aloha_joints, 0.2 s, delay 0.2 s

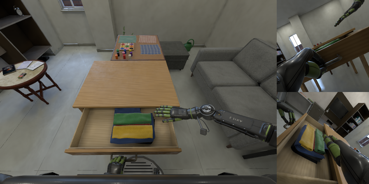R joints 41 66 -77 101 -50 32 93, 373 -194 790, 8 30 -95, 22 93 31, 29, tips 55 104 75, 27 143 97, 4 153 102, -18 145 98, -40 123 85. L joints -46 13 -27 90 25 42 -16, 174 83 678, 64 -28 -72, -75 0 -67, 0, tips 15 -41 123, 21 -55 126, 4 -50 124, -13 -49 122, -28 -55 110. Torso joints 438. Base. Head 0 50. Camera 97 -1 1403, 64 0 -77, 0 -100 0
[-0.800, 0.221, -0.479, 1.567, 0.438, 0.733, -0.278, 0.00, 0.015, -0.041, 0.123, 0.021, -0.055, 0.126, 0.004, -0.050, 0.124, -0.013, -0.049, 0.122, -0.028, -0.055, 0.110, 0.709, 1.145, -1.344, 1.757, -0.873, 0.561, 1.616, 0.31, 0.055, 0.104, 0.075, 0.027, 0.143, 0.097, 0.004, 0.153, 0.102, -0.018, 0.145, 0.098, -0.040, 0.123, 0.085, 0.438, 0.000, 0.000, 0.000, 0.000, 0.873]

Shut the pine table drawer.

[-0.807, 0.220, -0.479, 1.576, 0.437, 0.736, -0.281, 0.00, 0.020, -0.072, 0.107, 0.019, -0.033, 0.116, 0.004, -0.047, 0.122, -0.013, -0.048, 0.122, -0.026, -0.052, 0.109, 0.694, 1.164, -1.328, 1.746, -0.846, 0.583, 1.583, 0.31, 0.055, 0.104, 0.075, 0.027, 0.143, 0.097, 0.005, 0.153, 0.102, -0.018, 0.144, 0.097, -0.040, 0.123, 0.085, 0.438, 0.000, 0.000, 0.000, 0.000, 0.873]
